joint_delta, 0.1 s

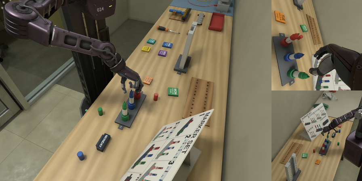R joints 94 55 -119 112 52 -34 18, 505 -173 172, 23 -22 -95, 59 81 -5, 37, tips 12 15 105, 20 64 105, 6 64 105, -9 34 55, -18 32 49. Torso joints 729. Base. Camera 872 -503 695, -49 48 -73, 68 73 2

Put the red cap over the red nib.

R484365522465495391640501t500500500i500500500m500501500r500500501l500500501 B500500500
